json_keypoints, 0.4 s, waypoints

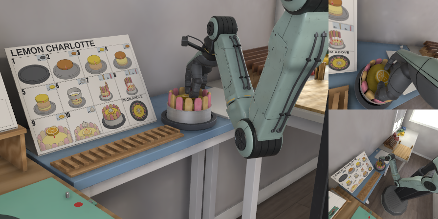R 148 -510 85, 22 7 -97, -14 -99 -10, 28, tips 22 24 129, 22 88 131, 8 54 76, -14 52 67. Base. Camera 590 749 486, -26 -91 -32, -96 27 2
{"arm": {"points": [122.5, -518.0, 201.5, 151.6, -486.2, 87.0, 145.1, -533.5, 82.2], "thumb": [21.7, 23.9, 129.5], "index": [22.0, 87.8, 131.3], "middle": [8.1, 54.0, 75.7], "ring": [-13.6, 52.2, 67.1]}, "base": [0.0, 0.0, 0.000]}

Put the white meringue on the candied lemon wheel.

{"arm": {"points": [122.5, -518.1, 203.6, 151.5, -486.8, 89.0, 145.2, -533.2, 84.4], "thumb": [21.7, 23.5, 129.4], "index": [22.2, 87.7, 131.1], "middle": [8.1, 52.5, 83.1], "ring": [-13.6, 50.2, 72.6]}, "base": [0.2, 0.0, 0.000]}
